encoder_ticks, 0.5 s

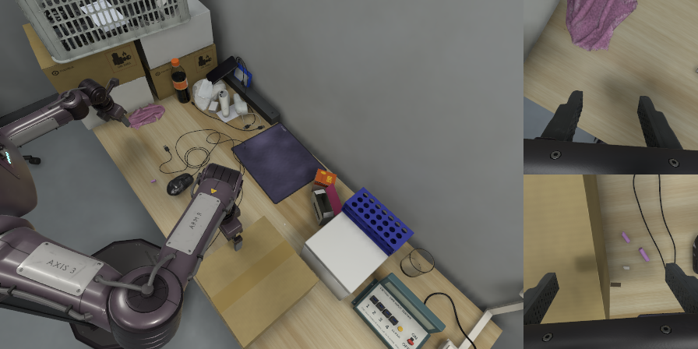R joints 81 59 -102 98 -71 -7 128, 450 -311 234, 0 0 -100, 0 100 0, 110. L joints -18 4 10 108 9 -79 9, 390 352 140, 18 18 -97, 45 -89 -9, 56. Torso joints 895. Base. Camera 314 -616 1080, 34 40 -85, 79 -61 3
2970,2725,884,3160,1243,1966,3500,110,1846,2099,2161,3273,2154,1150,2154,56,895,0,0,2048

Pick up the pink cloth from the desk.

2968,2742,883,3168,1250,1966,3489,110,1832,2110,2142,3290,2166,1146,2165,56,895,35,72,1988
